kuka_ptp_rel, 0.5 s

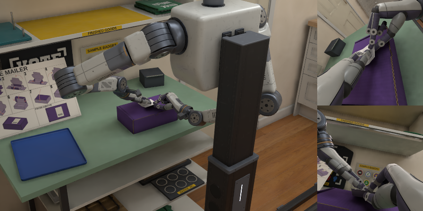R joints -25 4 -29 92 21 36 -6, 392 -8 925, 80 44 -42, 53 -18 83, 0, tips 15 40 124, 17 51 126, 6 44 66, -10 42 59, -21 41 53. L joints 51 46 -92 104 60 -31 -8, 423 87 889, 1 -2 -100, -34 94 -3, 29, tips 56 -104 74, 27 -143 97, 4 -153 102, -17 -143 100, -40 -121 88. Torso joints 866. Base. Camera -900 934 1766, 71 -53 -47, -59 -80 0

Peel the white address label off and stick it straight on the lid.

R: PTP_REL {A1 0.64, A2 0.51, A3 -0.33, A4 -1.34, A5 -0.05, A6 0.95, A7 0.81}
R: GRIP(0.1)
R: SET_thumb({thumb_x -0.6, thumb_y 1.0, thumb_z -1.0})
R: SET_index({index_x -0.5, index_y -1.6, index_z -0.9})
R: SET_middle({middle_x 0.0, middle_y 0.0, middle_z 1.5})
R: SET_little({little_x -0.4, little_y -0.5, little_z 1.5})
L: PTP_REL {A1 -1.68, A2 -1.45, A3 -1.28, A4 -4.09, A5 0.61, A6 3.11, A7 -2.43}
L: SET_index({index_x 0.9, index_y -0.6, index_z -0.9})
L: SET_middle({middle_x 0.2, middle_y -1.2, middle_z -1.1})
L: SET_ring({ring_x 0.1, ring_y 3.6, ring_z 3.9})
SET_torso({t1 -1.1})
